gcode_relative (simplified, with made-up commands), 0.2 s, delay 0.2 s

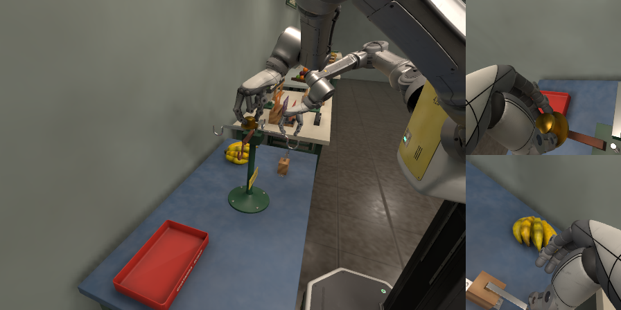R 492 -344 190, 0 0 -100, 100 -1 0, 36, tips 14 25 134, 26 77 135, 7 77 135, -10 43 71. L 576 53 376, 0 0 -100, -72 -70 0, 25, tips 15 -30 134, 26 -70 135, 7 -72 135, -11 -47 60. Base. Camera 387 704 616, 30 -82 -48, -93 -36 3

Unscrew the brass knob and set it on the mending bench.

T1 G91 G1 X0.0 Y0.0 Z0.0 A0.0 B0.0 C0.0 S36.0
T2 G91 G1 X-3.9 Y47.2 Z-3.0 A-0.1 B0.1 C-8.0 S9.9
